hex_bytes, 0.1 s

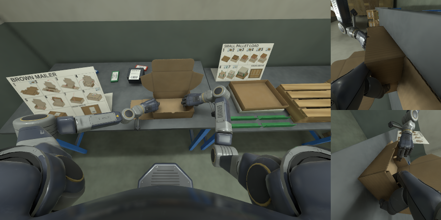R 159 621 437, -7 91 40, -100 -5 -7, 29, tips 14 27 123, 21 70 125, 4 71 124, -12 69 122, -28 71 109. L -80 607 443, 1 56 83, -100 9 -5, 0, tips 14 -42 123, 23 -53 125, 9 -54 124, -11 -43 56, -22 -42 51. Base. Head 0 57. Camera 647, 0 84 54, 100 0 0

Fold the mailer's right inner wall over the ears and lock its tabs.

8037FE7FC80B8017FDE157FE8167FF8007EE7FF8008008008008008008008008007FF804800800800800FFF800800800800800800800800800800800800800800800800800800800800
